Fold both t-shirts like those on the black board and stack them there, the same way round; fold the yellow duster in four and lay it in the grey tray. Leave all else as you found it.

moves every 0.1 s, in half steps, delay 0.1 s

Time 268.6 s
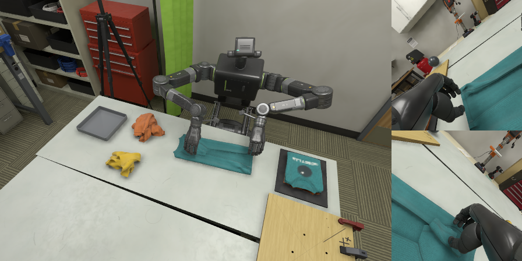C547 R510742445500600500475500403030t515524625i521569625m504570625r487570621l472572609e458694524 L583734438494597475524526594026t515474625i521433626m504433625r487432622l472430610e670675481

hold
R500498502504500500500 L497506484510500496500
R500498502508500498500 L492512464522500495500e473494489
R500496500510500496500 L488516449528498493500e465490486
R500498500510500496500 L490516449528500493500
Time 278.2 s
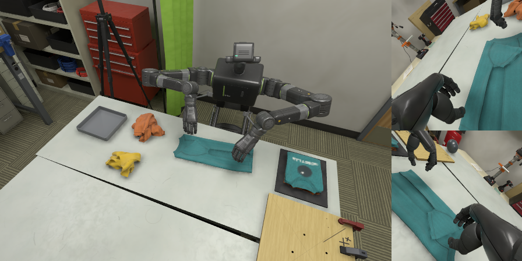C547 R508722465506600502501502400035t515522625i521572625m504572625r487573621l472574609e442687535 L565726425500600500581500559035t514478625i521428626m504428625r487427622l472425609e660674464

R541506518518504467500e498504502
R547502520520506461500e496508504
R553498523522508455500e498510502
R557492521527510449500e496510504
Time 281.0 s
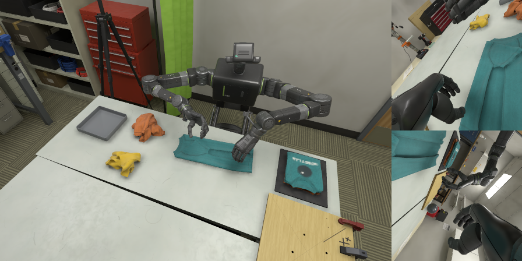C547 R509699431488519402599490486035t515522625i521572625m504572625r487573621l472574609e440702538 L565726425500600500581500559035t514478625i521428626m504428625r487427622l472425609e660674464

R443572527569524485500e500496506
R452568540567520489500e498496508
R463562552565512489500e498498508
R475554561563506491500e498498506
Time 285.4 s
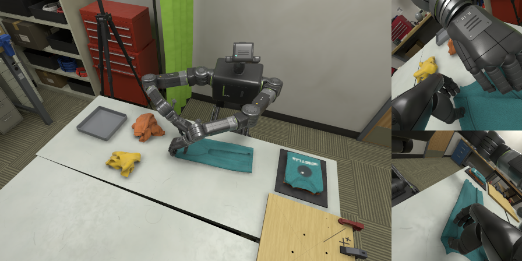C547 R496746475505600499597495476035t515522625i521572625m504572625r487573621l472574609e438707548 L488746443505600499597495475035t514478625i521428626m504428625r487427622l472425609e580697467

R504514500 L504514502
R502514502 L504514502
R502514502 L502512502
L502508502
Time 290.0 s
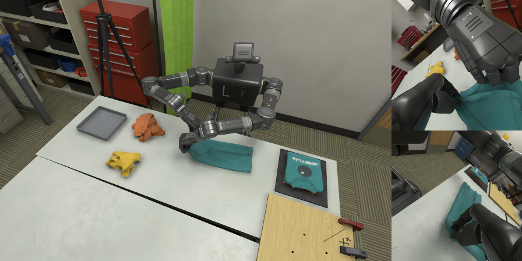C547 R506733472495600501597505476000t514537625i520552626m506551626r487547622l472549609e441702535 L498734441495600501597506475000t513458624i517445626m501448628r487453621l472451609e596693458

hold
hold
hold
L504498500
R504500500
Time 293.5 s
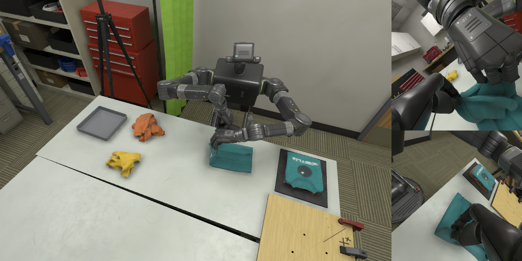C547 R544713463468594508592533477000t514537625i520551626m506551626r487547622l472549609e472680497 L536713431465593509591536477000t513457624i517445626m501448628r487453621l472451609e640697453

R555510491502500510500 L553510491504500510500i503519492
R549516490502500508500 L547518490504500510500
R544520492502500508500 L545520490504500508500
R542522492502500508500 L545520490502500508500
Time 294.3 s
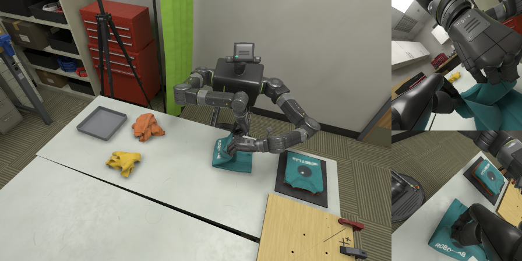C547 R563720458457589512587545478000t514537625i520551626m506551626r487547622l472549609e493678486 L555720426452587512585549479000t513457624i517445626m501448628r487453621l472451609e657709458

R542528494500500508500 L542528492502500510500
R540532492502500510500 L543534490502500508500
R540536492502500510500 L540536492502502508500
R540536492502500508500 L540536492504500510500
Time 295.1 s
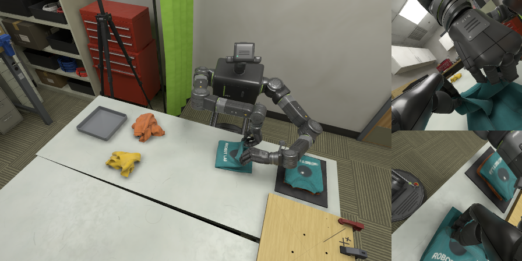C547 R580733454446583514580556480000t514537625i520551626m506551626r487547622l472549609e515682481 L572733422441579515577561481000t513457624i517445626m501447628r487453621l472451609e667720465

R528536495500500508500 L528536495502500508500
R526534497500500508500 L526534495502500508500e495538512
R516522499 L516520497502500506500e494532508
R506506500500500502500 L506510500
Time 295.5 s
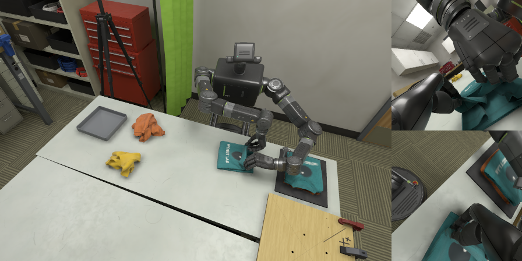C547 R586740452441579515577561480000t514537625i520551626m506551626r487547622l472549609e525686481 L578740421436575516573566481000t513457624i517445626m501447628r487453621l472451609e669725468

hold
R498496504
R500498504
hold
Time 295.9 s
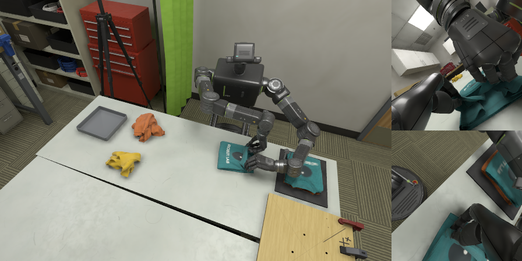C547 R587741452440579515576562480000t514537625i520551626m506551626r487547622l472549609e526687481 L579741421435574516572567482000t513457624i517445626m501447628r487453621l472451609e669728469

hold
R496498502 L496496502
hold
hold
L498498502
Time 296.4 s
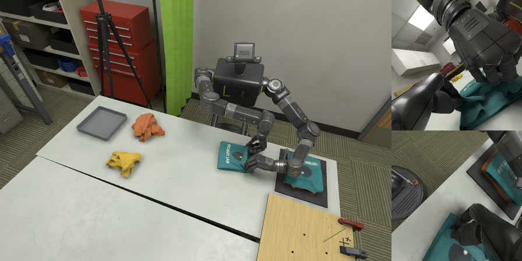C547 R586741452440579515576562480000t514537625i520551626m506551626r487547622l472549609e526687480 L578741421435574516572567482000t513457624i517445626m501447628r487453621l472451609e668728469

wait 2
Rt504532486i500484493m499492496r500502500l500502500 Lt505473487i503517493m504511494r500498500l500498501
R500498504t502515493i501497497m499502498r500510501l499508501 Lt503490495i503506497m503501497r500492501l499491501
Rt502495498i503511500m499509498r500514500l499518501 Lt501510499i503491500m502491497r500481502l499484501
Rt502487500i504515500m500514500r500515500l500521500 Lt500518500i501487500m501490497r500481500l500481500
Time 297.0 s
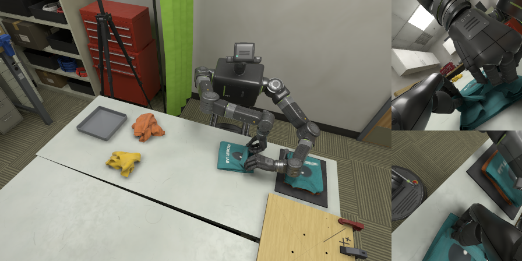C547 R587741452440579515576562480000t514538625i518554626m505553625r487553622l471554610e526687480 L578741421435574516572567482000t515458624i520444626m503445627r487448622l472446610e668728469

Rt501484500i502516499m499514500r501509499l501514499 Lt500520501i501486500m502488498r500486500
Rt500490501i500509500m499510501r500508499 Lt500512501i501493500m501490500r500494499
Rt500497500i500503500r500505500 Lt500503500m500495501l501498499
Ri500499500m500501500r500504500 Li500501500
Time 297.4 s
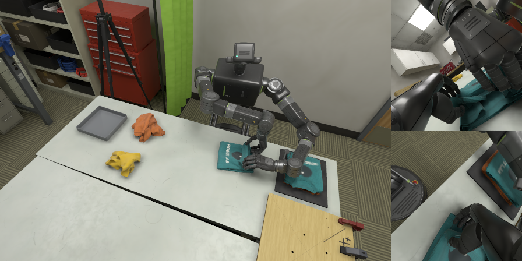C547 R587741452440579515576562480030t515524624i521570625m504568625r487566621l472571609e526687480 L578741421435574516572567482030t515476624i521431625m504432625r487431622l472430610e668728469

Rt500501500 L500498502
R500498502i500499500
L502498500
R502498502
L500496500
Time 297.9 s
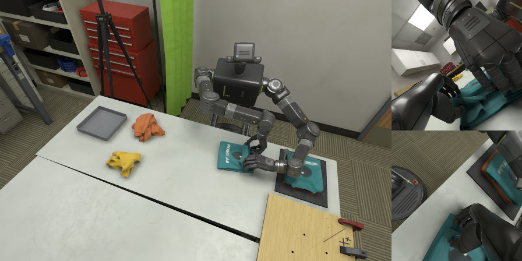C547 R587741452440579515576562480028t515525624i521568625m504568625r488569622l472571609e527687480 L579742420435574516572567482029t515475624i521432625m504432626r487431622l473430609e668728469

L500496500
R500496504
R502496504
R504496502500500498500 L504496500500500498500
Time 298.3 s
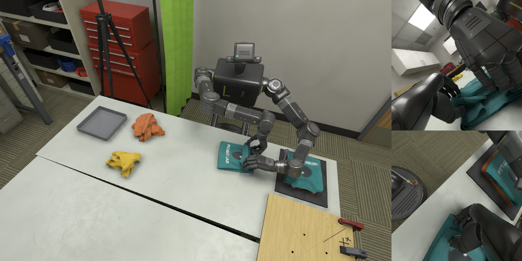C547 R587741452440579515576562480028t515525624i521568625m504568625r488569622l472571609e527687481 L579741420435574516572567482029t515475624i521432625m504432626r487431622l473430609e668728469

R508496500498500494500e506494500 L508494500498500494500
R512496499498500492500e502496502 L514494499498500490500
R514494499496500492500 L514494499496500490500
R514494499498500492500 L514494499496500490500
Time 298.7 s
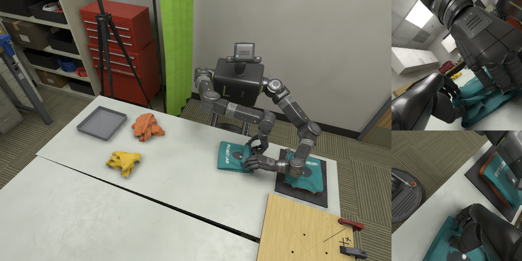C547 R589741452443581515579559480028t515525624i521568625m504568625r488569622l472571609e527686481 L581741419438577516575564482029t515475624i521432625m504432626r487431622l473429609e669726469

R514494499498500490500 L512494499496500490500
R512494499498500490500 L514492499498500490500
R512494499496500490500 L514492499498500490500
R514494501496500492500 L514494499498500490500
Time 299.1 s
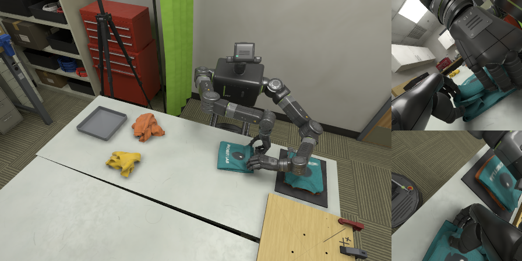C547 R593741451448585513582553479028t515525624i521568625m504568625r488569622l472571609e527687481 L584740419443581514579558480029t515475624i521432625m504432626r487431622l473429609e670723468

R514494501496500492500 L514494499496500490500
R510490500497500488500 L510490498497500486500
R502484500497500482500 L502482502495500480500
R496476502495500476500 L496476504493500476500
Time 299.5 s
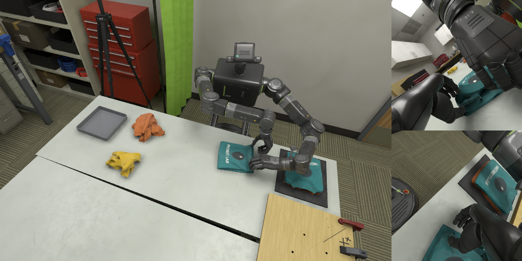C547 R595740450454588511585547478028t515525624i521568625m504568625r488569622l472571609e526687480 L587740418450586513583551480029t515475624i521432625m504432626r487431622l473429609e671721468

R494474504493500474500 L494470504493500474500
R494474504493500474500 L494472504493500472500
R496474504495500476500e454498502 L494472504493500472500e487458483
R496474502495500476500e452486506 L496474504493500472500
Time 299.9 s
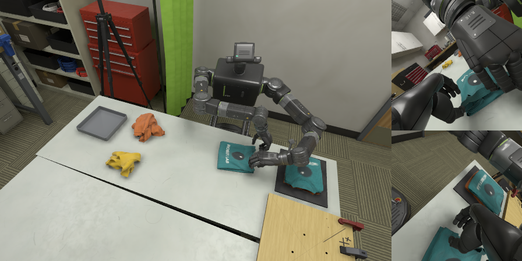C547 R595735450470595507592531477028t515525624i521568625m504568625r488569622l472571609e517688480 L587735418467594509591534477029t515475624i521432625m504432626r487431622l473429609e670714465

R494474504493500476500e454486506 L496472504493500472500
R494480504495500480500e462498504 L496478504493500478500
hold
R500496502
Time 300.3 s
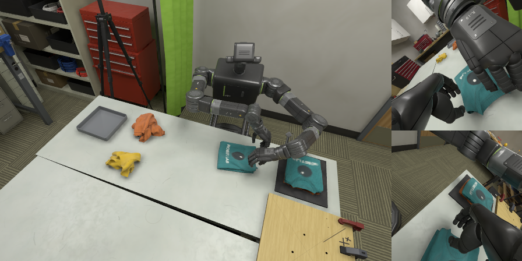C547 R595731450484599504596516476028t515525624i521568625m504568625r488569622l472571609e507686481 L587731418483598504596518476029t515475624i521432625m504432626r487431622l473429609e667707463

hold
hold
hold
hold
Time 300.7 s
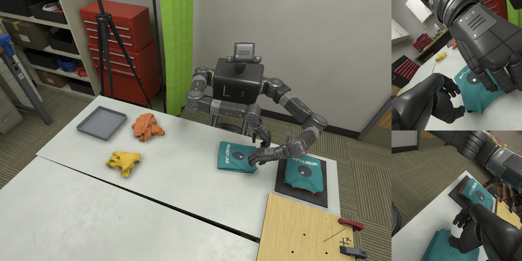C547 R595731450485599504596516476028t515525624i521568625m504568625r488569622l472571609e507686481 L587731418483598504596517476029t515475624i521432625m504432626r487431622l473429609e667706463

R496496502
L496496504
hold
hold
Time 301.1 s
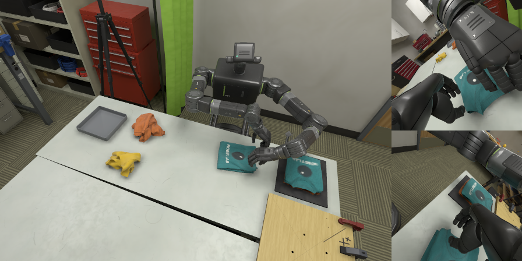C547 R595731450485599504596516476028t515525624i521568625m504568625r488569622l472571609e507686481 L587731418483598504596518476029t515475624i521432625m504432626r487431622l473429609e667706463

hold
R484498499498500496500t500497500i500503500m500503500r500503500l500503500 L516490505500492498500t500503500i500497500m500497500r500497500l500497500
R470498495498498494500t500492500i500509500m500509500r500509500l500508500 L532482506500482494500t500508500i500491500m500491500r500492500l500492500
R460498492498498492500t500486500i500514500m500514500r500512500l500513500 L542474508500474492500t500513500i500486500m500486500r501489500l501489500
R462496494498498492500t500483500i500517500m500516500r500516500l500516499 L540474508500474494500t500513500i500488500m500487500r501488500l500489501
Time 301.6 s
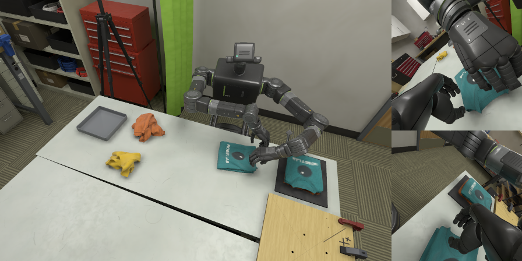C547 R592731449487599503596514476035t515522624i521572625m504572625r488572622l472575609e504687482 L590730418484599503597516481035t515478624i521428625m504428626r487427622l472426609e670705464

R462498492498498492500t500482500i500517500m500517500r500516500l500516497 L542474508502474494500r500492500
R462498492498498492500t500482500i500517500m500517500r500518500l500514496 L544474506502474494500t500504500i500497500l500497500
R462498492498498492500t500483499i500514500m500517500r500517500l500513495 L542476506500476492500l500498500
R462496492498498492500 L542476508500474492500
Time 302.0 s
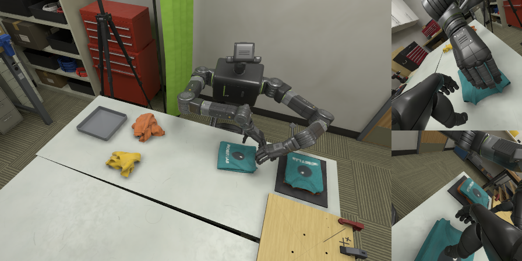C547 R586731448492600502597508478078t515500625i521594626m504593625r488593622l472595607e496690483 L598725419488599502599512499060t515490624i521416625m504416626r487416622l473415610e677703469

R462498492498498492500i500505499 L542474508500474492500
R462498492498498494500 L542474508500474494500
R462498492498498494500 L542474506500476494500
R462498492498498492500e469512513 L542476508500476494500e525482525
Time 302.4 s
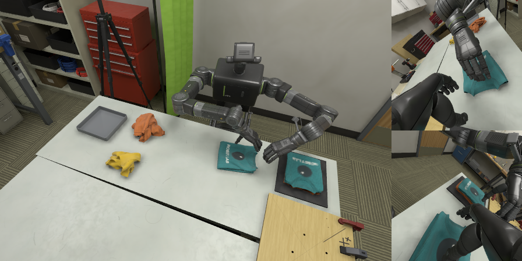C547 R579731446497600501598503479096t515490624i521602625m504604625r488604622l472601604e488693485 L607721420493600500598507517060t515491624i521416626m504415626r487416622l472413610e683700475

R462498492498498492500 L540476508500476492500
R462498492498498492500 L540474508500474492500
R462498494498498492500 L542476506502474492500
R464500492498498492500 L540476506502474494500
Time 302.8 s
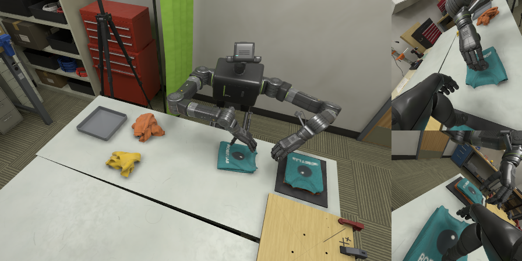C547 R572731444502600499598498480096t515490624i521602625m504604625r488604622l472601604e482696488 L615716421497600500594503533060t515491624i521416626m504415626r487416622l472413610e688697480

R472506493 L534478508500472496500
R480518495 L530482509498470498500
R486522495 L528484509500470500500
R488524495 L528484507500470500500
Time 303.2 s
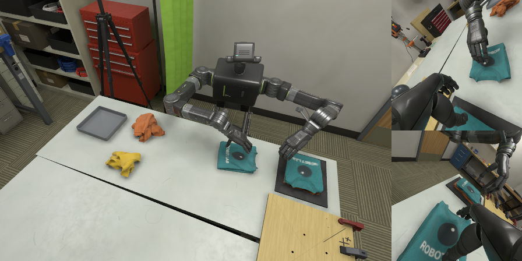C547 R566733442506600499598494481096t515490624i521602625m504604625r488604622l472601604e478700490 L622713422500600500586500551060t515491624i521416626m504415626r487416622l472413610e692696484

R488524493 L526484507500468500500
R486524495 L526484509500468500500
R486522495 L526484509500468500500
R488524495 L526484509500470500500
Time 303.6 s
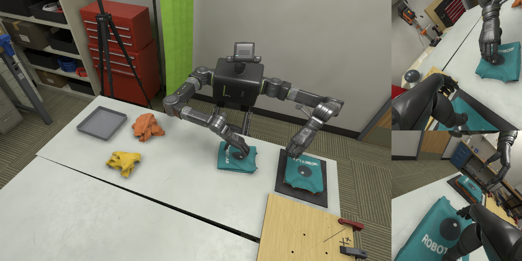C547 R564738441506600499598494481096t515490624i521602625m504604625r488604622l472601604e477703491 L628710423500600500574500568060t515491624i521416626m504415626r487416622l472413610e695695489

R492524498 L516488507500480498500
R496522500e500508500
R498520502e500506500
R498520502e500508500 L498498502500500500500
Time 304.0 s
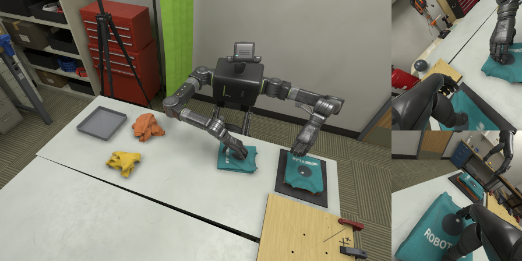C547 R563743440506600499598494481096t515490624i521602625m504604625r488604622l472601604e476705491 L632708424500600500563500578060t515491624i521416626m504415626r487416622l472413610e697695491

R498520502
R498522504
R500522502
R500520502
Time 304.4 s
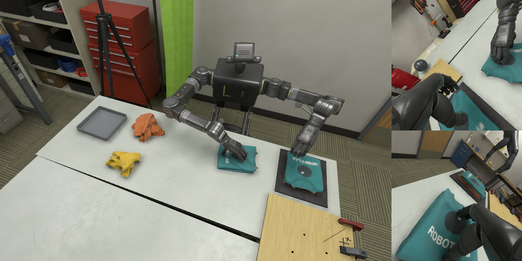C547 R562747440506600499598494481096t515490624i521602625m504604625r488604622l472601604e476707492 L632708424500600500563500578060t515491624i521416626m504415626r487416622l472413610e697695491

R500512502
hold
hold
Ri500503499m501500501
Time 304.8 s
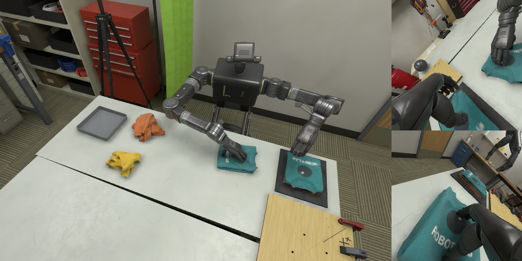C547 R563749440506600498598494481096t515489623i521602625m504605625r488604622l472601604e476709492 L632708424500600500563500578060t515491624i521416626m504415626r487416622l472413610e697695491

hold
L498498500
Rt501501500 L500498500
Ri499500500
hold
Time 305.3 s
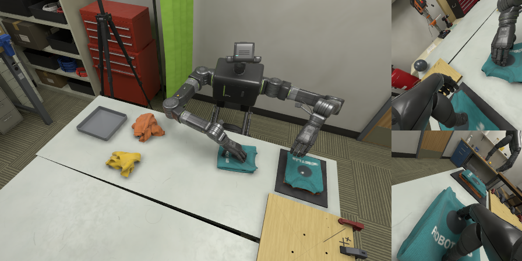C547 R563749440506600498598494481096t515489623i521604625m504605625r488604622l472601604e476709492 L632709424500600500563500578060t515491624i521416626m504415626r487416622l472413610e696695491

hold
R500506500502508500500t501502501
R502506494502518500500i501500500
R502504492502524500500t501503501
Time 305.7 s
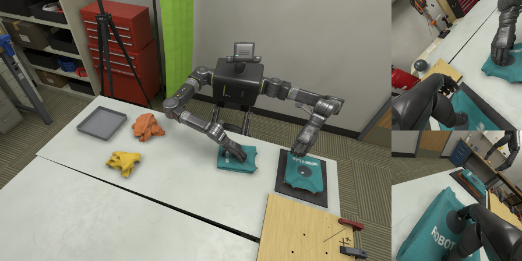C547 R563749440506600498597493478096t515488623i520604625m505605625r488604622l472602604e476709492 L632709424500600500563500578060t515491624i521416626m504415626r487416622l472413610e696695491

R502506490500526502500m499499500
R502506492500526502500t500503501i500498501r500496500l500498501
R504506492500526500500t500509503i500493502m499495500r500492500l500496502
R504504492502526500500t500508502i500494501l500496502e502486498
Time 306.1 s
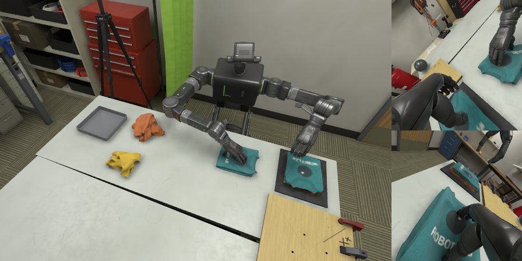C547 R564749437505600497592494462096t515489623i521603625m505604625r488602622l472600605e475707492 L632709424500600500563500578060t515491624i521416626m504415626r487416622l472413610e696695491

R504506490502526500500t501506502i500497501r500495500e504484496
R504506490500526500500r500497500l500499500
R502506492500526500500t501502500r500497500
R502506492500526500500i500499499
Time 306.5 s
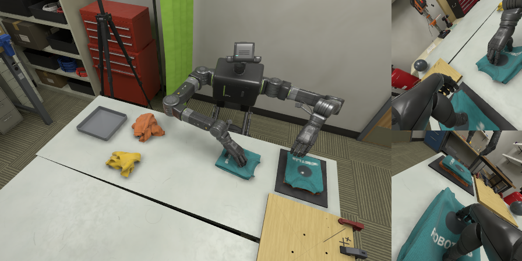C547 R565749435505600497584494447093t514492624i521599626m505600625r488597622l473594607e476704491 L632709424500600500563500578060t515491624i521416626m504415626r487416622l472413610e696695491

R504506492500526500500t501502500i500500499 L498496502
R504506490500528500500l499503499
R504506490502528500500t501503501i500499500m499499500r500498500l499502499
R502506490502526500500r500497500
